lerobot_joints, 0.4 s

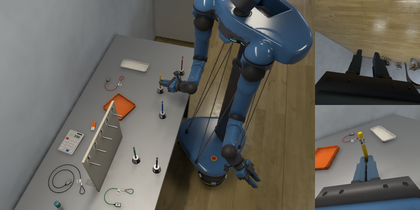R joints -47 -19 124 -74 -111 -99, 346 -226 97, 47 -82 -34, -87 -49 -1, 7. L joints 41 -2 120 -51 -96 65, 241 586 96, -37 70 -61, -86 -50 -6, 30. Torso joints 668. Base. Camera 898 853 1476, -26 -54 -80, -89 46 -2
{"right_j1.pos": -46.7, "right_j2.pos": -18.5, "right_j3.pos": 123.7, "right_j4.pos": -74.0, "right_j5.pos": -110.8, "right_j6.pos": -98.8, "right_grip.pos": 8, "left_j1.pos": 41.4, "left_j2.pos": -2.0, "left_j3.pos": 119.5, "left_j4.pos": -50.8, "left_j5.pos": -96.5, "left_j6.pos": 64.6, "left_grip.pos": 32, "t1.pos": 667.7, "forward.pos": 0.0, "left.pos": 0.0, "turn_left.pos": 0.0}

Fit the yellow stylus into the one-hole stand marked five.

{"right_j1.pos": -46.6, "right_j2.pos": -18.6, "right_j3.pos": 122.2, "right_j4.pos": -73.1, "right_j5.pos": -110.5, "right_j6.pos": -97.4, "right_grip.pos": 0, "left_j1.pos": 41.4, "left_j2.pos": -2.0, "left_j3.pos": 119.5, "left_j4.pos": -50.8, "left_j5.pos": -96.5, "left_j6.pos": 64.6, "left_grip.pos": 32, "t1.pos": 667.8, "forward.pos": 0.0, "left.pos": 0.0, "turn_left.pos": 0.0}
